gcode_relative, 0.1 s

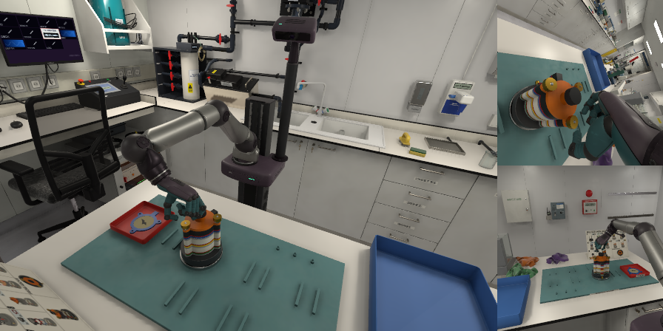R 681 111 188, 30 18 -94, -52 85 0, 20, tips 17 22 106, 17 72 108, 7 43 74, -10 40 66, -21 39 60. Base. Camera 1087 473 661, -81 -35 -47, -43 90 6

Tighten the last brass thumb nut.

G91 G1 X0.0 Y0.0 Z0.0 A0.0 B0.0 C0.0 S21.0
